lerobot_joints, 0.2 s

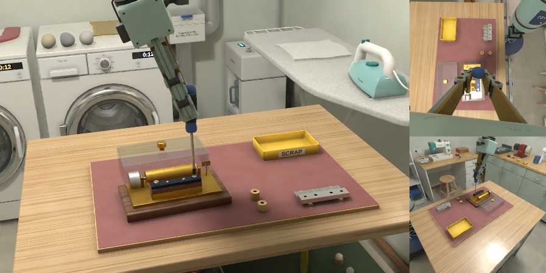R joints 35 36 91 -12 69 156, 594 -474 243, -33 -1 -94, 8 100 -4, 30. Torso joints 145. Camera 755 580 652, -17 -90 -41, -98 20 -3
{"j1.pos": 34.9, "j2.pos": 36.3, "j3.pos": 90.8, "j4.pos": -12.2, "j5.pos": 69.0, "j6.pos": 156.3, "grip.pos": 17, "t1.pos": 145.3}

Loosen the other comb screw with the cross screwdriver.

{"j1.pos": 34.7, "j2.pos": 36.4, "j3.pos": 91.3, "j4.pos": -12.7, "j5.pos": 68.2, "j6.pos": 155.1, "grip.pos": 0, "t1.pos": 145.3}
